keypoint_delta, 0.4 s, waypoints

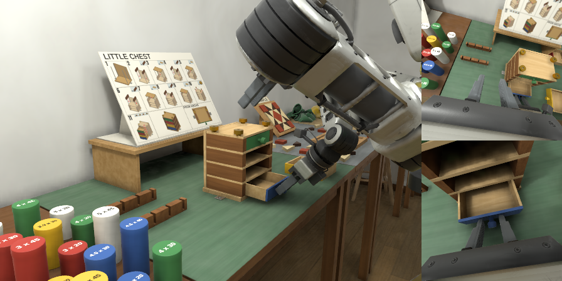R 201 350 902, -54 74 40, 60 0 80, 32. L 83 92 740, -54 74 40, 60 0 80, 32. Base. Camera 383, 0 23 97, 100 0 0

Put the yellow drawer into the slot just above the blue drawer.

R446499541 L500500500
